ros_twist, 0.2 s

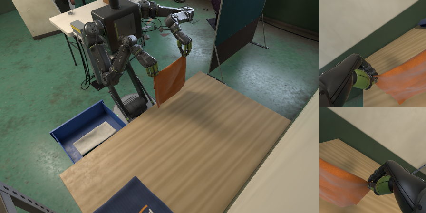R 528 -117 1118, 28 12 -95, 96 -1 28, 0, tips 16 39 124, 22 52 126, 3 51 125, -13 47 121, -28 49 109. L 528 128 1118, 28 -12 -95, -96 0 -29, 0, tips 15 -37 124, 20 -51 126, 5 -49 125, -13 -47 122, -28 -48 110. Base. Camera 1214 -682 1849, -50 42 -76, 68 73 -5

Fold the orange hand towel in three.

right_twist: {linear: {x: 0.000, y: 0.000, z: 0.000}, angular: {x: 0.00, y: 0.00, z: 0.00}}
right_gripper: {position: 0.000}
right_thumb: {thumb_x: 0.000, thumb_y: 0.000, thumb_z: 0.000}
right_index: {index_x: 0.000, index_y: 0.000, index_z: 0.000}
right_middle: {middle_x: 0.000, middle_y: 0.000, middle_z: 0.000}
right_ring: {ring_x: 0.000, ring_y: 0.000, ring_z: 0.000}
right_little: {little_x: 0.000, little_y: 0.000, little_z: 0.000}
left_twist: {linear: {x: 0.000, y: 0.000, z: 0.000}, angular: {x: 0.00, y: 0.00, z: 0.00}}
left_gripper: {position: 0.000}
left_thumb: {thumb_x: 0.000, thumb_y: 0.000, thumb_z: 0.000}
left_index: {index_x: 0.000, index_y: 0.000, index_z: 0.000}
left_middle: {middle_x: 0.000, middle_y: 0.000, middle_z: 0.000}
left_ring: {ring_x: 0.000, ring_y: 0.000, ring_z: 0.000}
left_little: {little_x: 0.000, little_y: 0.000, little_z: 0.000}
cmd_vel: {linear: {x: 0.000, y: 0.000}, angular: {z: 0.00}}
